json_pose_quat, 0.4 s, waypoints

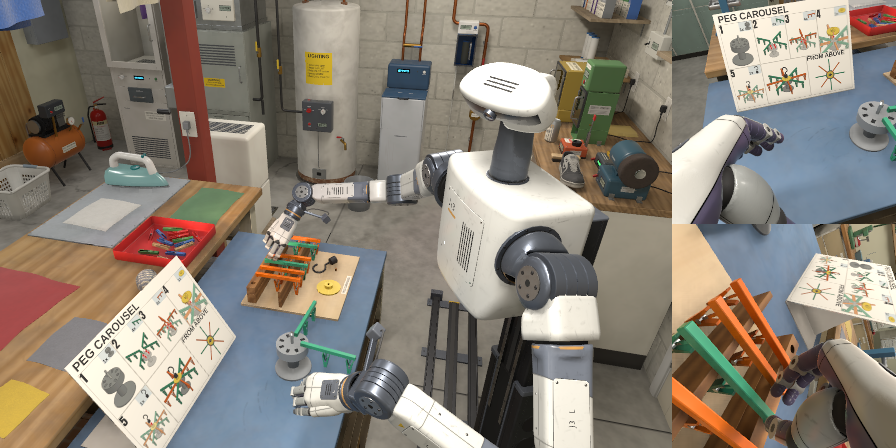R 474 -580 108, 42 -20 -88, 43 90 0, 17, tips 15 31 124, 23 63 125, 6 63 125, -10 40 66, -22 39 60. L 428 123 228, -18 -47 -87, -93 36 1, 96, tips 15 12 123, 21 -106 124, 4 -106 125, -13 -107 122, -28 -104 102. Base. Camera 559 777 1016, -18 -84 -51, -98 21 1
{"right": {"position": [0.474, -0.580, 0.108], "rotation": [0.235, 0.213, 0.947, -0.054], "gripper": 0.017, "thumb": [0.015, 0.031, 0.124], "index": [0.023, 0.063, 0.125], "middle": [0.006, 0.063, 0.125], "ring": [-0.010, 0.040, 0.066], "little": [-0.022, 0.039, 0.060]}, "left": {"position": [0.428, 0.123, 0.228], "rotation": [0.215, 0.548, -0.795, 0.145], "gripper": 0.096, "thumb": [0.015, 0.012, 0.123], "index": [0.021, -0.106, 0.124], "middle": [0.004, -0.106, 0.125], "ring": [-0.013, -0.107, 0.122], "little": [-0.028, -0.104, 0.102]}, "base": [0.000, 0.000, 0.000]}

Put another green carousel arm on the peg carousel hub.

{"right": {"position": [0.474, -0.580, 0.084], "rotation": [0.235, 0.212, 0.947, -0.054], "middle": [0.006, 0.062, 0.125], "little": [-0.021, 0.040, 0.060]}, "left": {"position": [0.428, 0.122, 0.228]}}
